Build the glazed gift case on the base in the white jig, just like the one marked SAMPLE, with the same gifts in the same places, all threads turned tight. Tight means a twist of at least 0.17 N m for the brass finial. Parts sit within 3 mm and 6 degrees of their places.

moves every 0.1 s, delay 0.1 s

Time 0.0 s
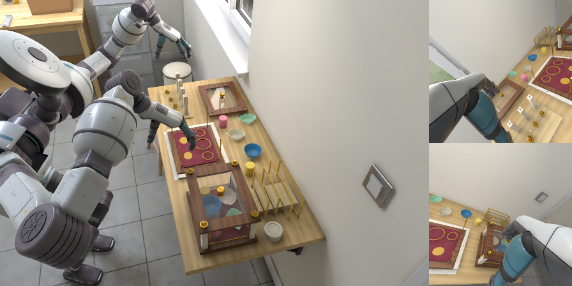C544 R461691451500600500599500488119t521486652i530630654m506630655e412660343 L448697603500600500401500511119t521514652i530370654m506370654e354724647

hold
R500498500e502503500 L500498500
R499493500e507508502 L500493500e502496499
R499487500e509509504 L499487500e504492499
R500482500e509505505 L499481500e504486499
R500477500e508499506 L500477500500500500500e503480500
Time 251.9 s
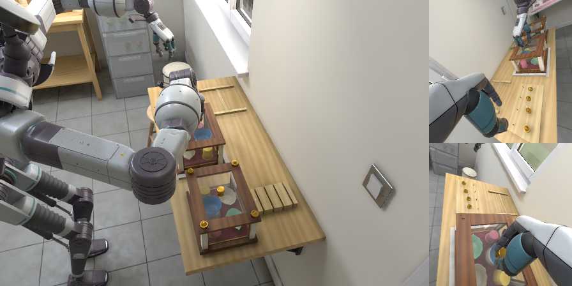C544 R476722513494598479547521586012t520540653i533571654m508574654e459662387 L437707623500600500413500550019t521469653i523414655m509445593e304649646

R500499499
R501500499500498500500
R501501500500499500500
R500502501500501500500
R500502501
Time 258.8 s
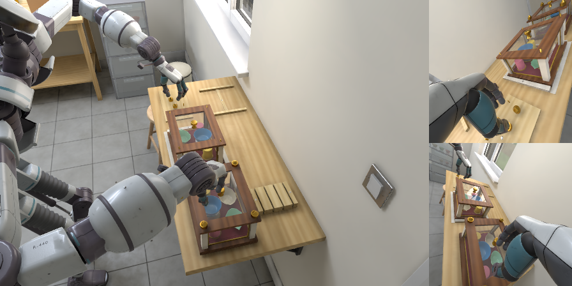C544 R495707406500600500550500587042t521527653i534589655m509589654e396653316 L449741584500600500404500529037t521472653i534415655m509414654e329650647

R503499486500501500500 L505513486500498500500m500499500
L504510489500498500500i500498500
R500500500 L503508491
R500500500 L502507492
L501505494500499500500
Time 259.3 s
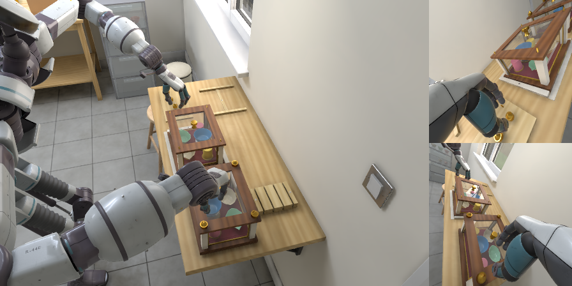C544 R496706401500600500550500586042t521527653i534589655m509589654e393653314 L452746577500600500403500526036t521470653i534414655m509414654e337653646

hold
hold
hold
hold
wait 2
L500507501
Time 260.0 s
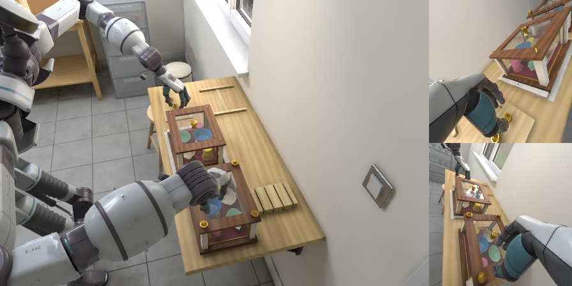C544 R496706401500600500550500586042t521527653i534589655m509589654e393653314 L452747576500600500403500525036t521470653i534414655m509414654e338653645

L500515502e505502499
L500519502501501500500
L500519501
L500518500
L500515500
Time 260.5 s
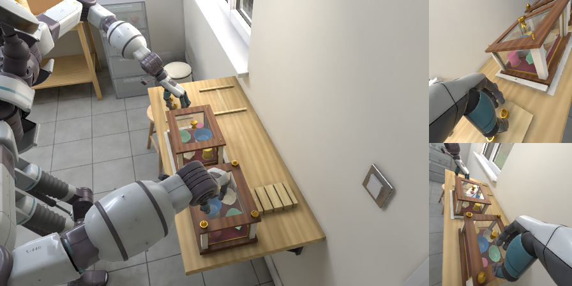C544 R496706401500600500550500586042t521527653i534589655m509589654e393653315 L452756577500600501403500526036t521470653i534414655m509414654e341655645

L500508500
hold
Lm500498501
Lm500498501
Lt500498500i500502500m500499501
Lt500495500i500505500m500503501
